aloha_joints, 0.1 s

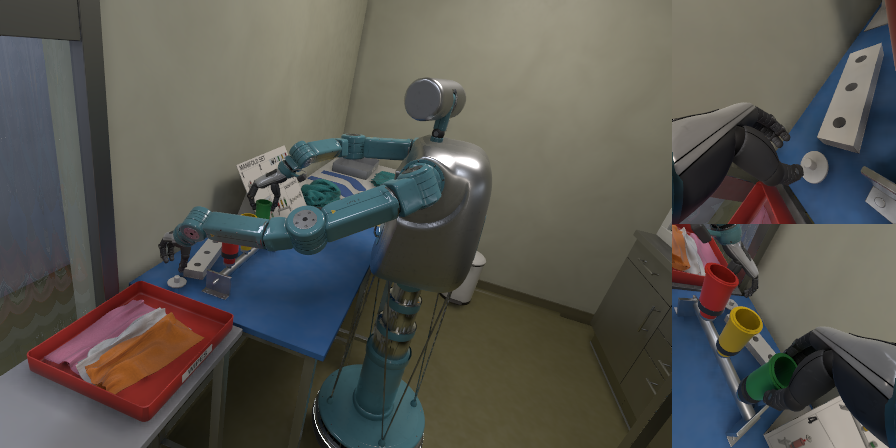R joints 85 1 -88 77 50 -67 56, 532 108 190, 2 0 -100, 90 45 2, 41, tips 15 16 124, 21 74 125, 4 70 125. L joints 61 39 -49 42 83 -45 -35, 647 402 78, 10 -4 -99, -94 33 -10, 41, tips 15 -19 124, 21 -75 125, 4 -75 125. Torso joints 383. Base. Camera 3 1214 724, 22 -88 -41, -93 -31 17
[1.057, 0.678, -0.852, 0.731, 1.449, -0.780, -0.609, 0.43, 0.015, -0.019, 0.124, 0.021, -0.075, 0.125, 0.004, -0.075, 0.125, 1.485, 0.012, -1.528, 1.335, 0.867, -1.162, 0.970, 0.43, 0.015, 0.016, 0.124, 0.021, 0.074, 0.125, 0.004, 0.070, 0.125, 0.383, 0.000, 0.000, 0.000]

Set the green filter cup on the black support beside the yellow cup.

[1.057, 0.678, -0.852, 0.730, 1.449, -0.780, -0.609, 0.43, 0.015, -0.019, 0.124, 0.021, -0.074, 0.125, 0.004, -0.075, 0.125, 1.481, 0.014, -1.530, 1.338, 0.861, -1.160, 0.972, 0.27, 0.016, 0.031, 0.122, 0.020, 0.064, 0.123, 0.004, 0.065, 0.124, 0.383, 0.000, 0.000, 0.000]
